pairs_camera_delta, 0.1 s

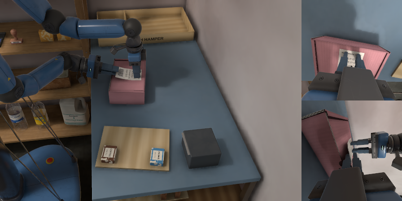R -155 -131 1300, 98 17 14, 22 -70 -68, 10. L -61 -123 1305, 5 72 69, -2 69 -72, 26. Base. Camera 902, 2 -72 -69

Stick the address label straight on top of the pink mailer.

R: position x=+1 y=+0 z=-1 rotation rx=-0.1 ry=+0.0 rz=+0.0 | L: position x=+0 y=+1 z=+2 rotation rx=+0.1 ry=+0.0 rz=+0.0 | base forward=+0 left=+0 turn_left=+0.0
